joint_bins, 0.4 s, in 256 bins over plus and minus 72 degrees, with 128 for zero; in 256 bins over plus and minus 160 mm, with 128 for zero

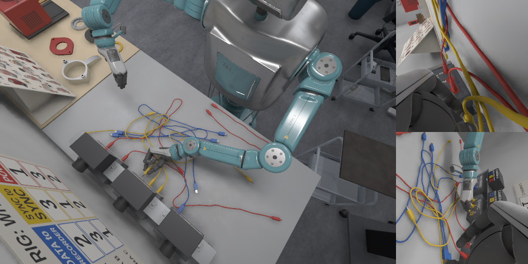R joints 131 85 -114 116 109 -54 -53, 484 -333 178, 29 -9 -95, 29 96 0, 12, tips 15 28 124, 15 66 125, 6 44 74. L joints 84 15 -102 81 -7 -30 18, 660 -49 35, 89 1 -46, -1 100 0, 1, tips 14 -35 124, 16 -56 126, 7 -46 62. Torso joints 194. Base. Camera 659 174 809, -31 -20 -93, -62 78 4

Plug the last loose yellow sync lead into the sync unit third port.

128 128 128 128 128 128 128 32 128 128 128 128 128 128 128 128 128 126 131 131 124 118 143 127 0 128 128 128 128 128 128 128 128 128 128 128 128 128
